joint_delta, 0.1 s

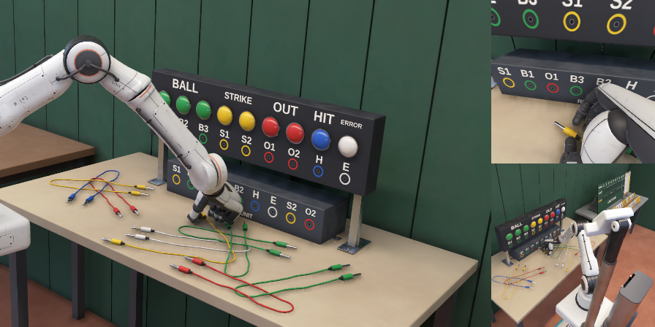R joints 31 49 90 59 50 -88, 707 -165 -1, 2 51 -86, 100 -5 -1, 13, tips 24 42 155, 25 91 156, 9 62 105, -14 57 94, -30 56 84. Torso joints 523. Base. Camera -576 -1453 755, 71 63 -30, 68 -73 7

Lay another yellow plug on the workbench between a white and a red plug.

R501508501511496489495t500503500i500495500m500500500r500500500l500500500
